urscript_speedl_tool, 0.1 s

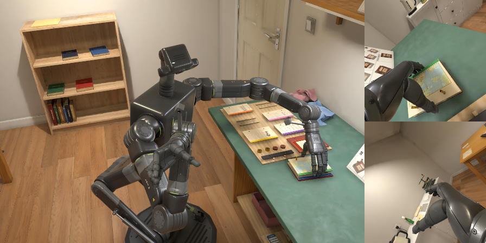R -49 565 695, 38 -4 -92, -92 0 -39, 96, tips 15 -12 123, 21 106 124, 4 106 125, -13 107 122, -28 104 102. L 491 929 1136, -5 100 -2, -12 2 99, 96, tips 15 14 122, 21 -109 122, 4 -108 124, -13 -109 120, -28 -101 104. Base. Camera 955, -3 51 86, 100 6 0

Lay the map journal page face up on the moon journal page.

speedl(in_tool([0.000, 0.000, 0.000, 0.00, 0.00, 0.00]), a=5) # right
rq_move(0) # right
set_thumb([0.000, 0.000, 0.000]) # right
set_index([0.000, 0.000, 0.000]) # right
set_middle([0.000, 0.000, 0.000]) # right
set_ring([0.000, 0.000, 0.000]) # right
set_little([0.000, 0.000, 0.000]) # right
speedl(in_tool([0.000, 0.000, 0.000, 0.00, 0.00, 0.00]), a=5) # left
rq_move(0) # left
set_thumb([0.000, 0.020, 0.000]) # left
set_index([0.000, -0.013, -0.009]) # left
set_middle([0.000, -0.026, -0.002]) # left
set_ring([0.000, 0.000, 0.000]) # left
set_little([0.000, 0.000, 0.000]) # left
set_base([0.000, 0.000, 0.00])
